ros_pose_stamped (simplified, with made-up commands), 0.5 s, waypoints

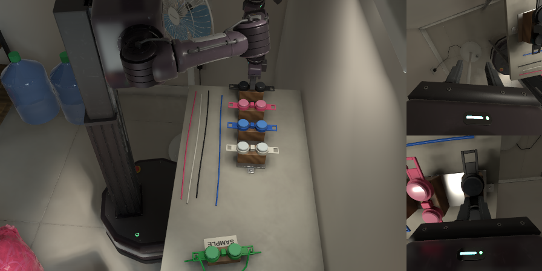R 466 82 80, 1 -1 -100, 22 98 0, 17. L 502 292 195, 0 0 -100, -55 -83 0, 47. Base. Camera 133 -992 1057, 8 65 -76, 99 -13 -1
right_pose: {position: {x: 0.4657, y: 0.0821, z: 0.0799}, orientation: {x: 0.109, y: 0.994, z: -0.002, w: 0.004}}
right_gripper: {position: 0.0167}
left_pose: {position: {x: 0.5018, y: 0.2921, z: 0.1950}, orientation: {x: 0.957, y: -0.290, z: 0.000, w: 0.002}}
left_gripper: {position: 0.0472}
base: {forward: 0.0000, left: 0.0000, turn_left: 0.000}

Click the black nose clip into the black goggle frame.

right_pose: {position: {x: 0.4654, y: 0.0824, z: 0.0797}, orientation: {x: 0.109, y: 0.994, z: -0.003, w: 0.004}}
right_gripper: {position: 0.0317}
left_pose: {position: {x: 0.5016, y: 0.2920, z: 0.1951}, orientation: {x: 0.957, y: -0.290, z: 0.000, w: 0.002}}
